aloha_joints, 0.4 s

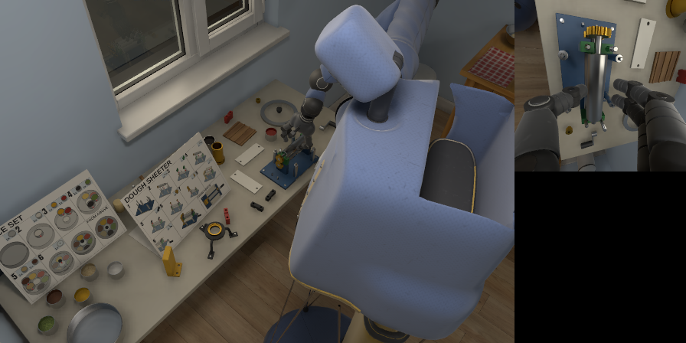R joints 71 97 -121 127 -31 -35 122, 363 -600 146, 25 -10 -96, 90 -34 27, 42, tips 0 -33 177, 15 31 178, -15 31 178. Torso joints 911. Base. Camera 46 692 1523, 23 -60 -77, -93 -35 0
[1.237, 1.696, -2.107, 2.218, -0.544, -0.617, 2.133, 0.28, 0.000, -0.033, 0.177, 0.015, 0.031, 0.178, -0.015, 0.031, 0.178, 0.911, 0.000, 0.000, 0.000]

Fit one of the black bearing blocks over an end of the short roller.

[1.235, 1.659, -2.015, 2.319, -0.753, -0.736, 2.101, 0.40, 0.000, -0.042, 0.177, 0.015, 0.041, 0.178, -0.015, 0.041, 0.178, 0.907, 0.000, 0.000, 0.000]
